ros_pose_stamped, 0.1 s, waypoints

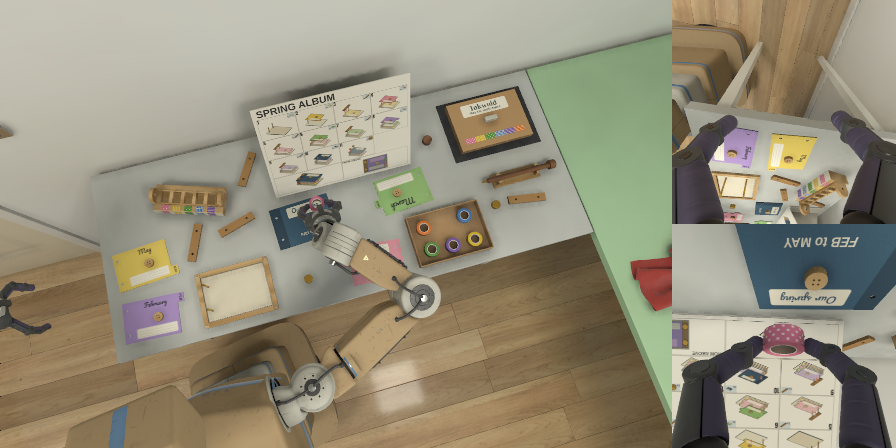R 453 -462 92, 61 -9 -79, 15 99 0, 36, tips 0 -27 145, 0 26 146. L 485 294 127, 3 -23 -97, 100 10 1, 94, tips 0 56 146, 0 -55 147. Base. Camera 121 -360 1264, 22 -11 -97, -41 -91 1
right_pose: {position: {x: 0.4531, y: -0.4620, z: 0.0921}, orientation: {x: 0.072, y: 0.943, z: -0.024, w: 0.324}}
right_gripper: {position: 0.0362}
right_thumb: {thumb_x: 0.0000, thumb_y: -0.0271, thumb_z: 0.1454}
right_index: {index_x: 0.0000, index_y: 0.0257, index_z: 0.1461}
left_pose: {position: {x: 0.4853, y: 0.2944, z: 0.1267}, orientation: {x: 0.667, y: 0.736, z: -0.075, w: 0.087}}
left_gripper: {position: 0.0941}
left_thumb: {thumb_x: 0.0000, thumb_y: 0.0556, thumb_z: 0.1461}
left_index: {index_x: 0.0000, index_y: -0.0551, index_z: 0.1466}
base: {forward: 0.0000, left: 0.0000, turn_left: 0.000}

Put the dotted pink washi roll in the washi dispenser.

right_pose: {position: {x: 0.4532, y: -0.4617, z: 0.0922}, orientation: {x: 0.074, y: 0.942, z: -0.024, w: 0.326}}
right_gripper: {position: 0.0221}
right_thumb: {thumb_x: 0.0000, thumb_y: -0.0147, thumb_z: 0.1417}
right_index: {index_x: 0.0000, index_y: 0.0071, index_z: 0.1396}
left_pose: {position: {x: 0.4858, y: 0.2949, z: 0.1264}, orientation: {x: 0.666, y: 0.737, z: -0.075, w: 0.090}}
left_gripper: {position: 0.0950}
left_thumb: {thumb_x: 0.0000, thumb_y: 0.0562, thumb_z: 0.1462}
left_index: {index_x: 0.0000, index_y: -0.0557, index_z: 0.1464}
base: {forward: 0.0040, left: 0.0050, turn_left: 0.032}
